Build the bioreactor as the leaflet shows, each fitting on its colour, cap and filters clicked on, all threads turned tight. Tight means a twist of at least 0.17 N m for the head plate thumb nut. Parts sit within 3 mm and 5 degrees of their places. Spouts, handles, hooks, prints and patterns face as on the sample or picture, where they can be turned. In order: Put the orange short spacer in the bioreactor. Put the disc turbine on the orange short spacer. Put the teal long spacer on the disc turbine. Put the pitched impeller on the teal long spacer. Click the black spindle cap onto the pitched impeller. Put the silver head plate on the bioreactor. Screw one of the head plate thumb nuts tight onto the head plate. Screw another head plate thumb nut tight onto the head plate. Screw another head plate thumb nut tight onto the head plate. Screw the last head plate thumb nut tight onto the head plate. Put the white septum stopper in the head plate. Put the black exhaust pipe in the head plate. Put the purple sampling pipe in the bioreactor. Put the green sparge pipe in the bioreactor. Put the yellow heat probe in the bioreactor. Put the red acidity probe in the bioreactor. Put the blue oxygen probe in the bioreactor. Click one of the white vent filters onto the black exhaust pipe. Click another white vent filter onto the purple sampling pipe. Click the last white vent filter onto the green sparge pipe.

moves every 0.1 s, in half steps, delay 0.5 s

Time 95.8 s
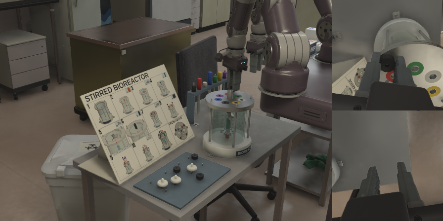C524 R596641677500600500566500575030e614524644 L565643628501600500535499406023e571531585

L496496500504616502500
L496496500504592502500
L496496500504548502500
hold
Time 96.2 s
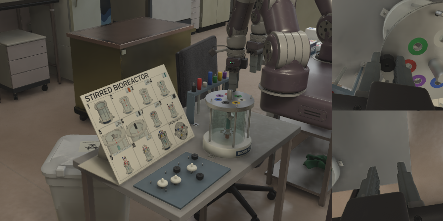C524 R596641677500600500566500575030e614524644 L565643627501600499454499411023e571530586

hold
L496496500502498501510
hold
hold
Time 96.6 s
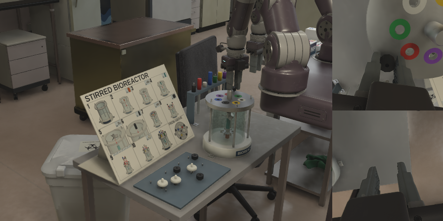C524 R596641677500600500566500575030e614524644 L565643627500600499407500463023e571531586

hold
L503498497500492500500
L503498497500454500500
L502498496500412500500
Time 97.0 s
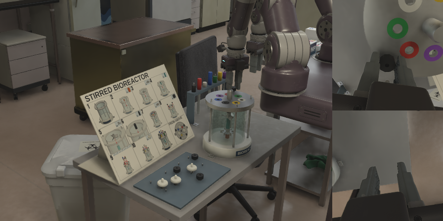C524 R596641677500600500566500575030e614524644 L565643627500600499406500465033e571530586

L499500497503390499500
L499500497503384499500
L499498497500384500500
L501496498500384500500
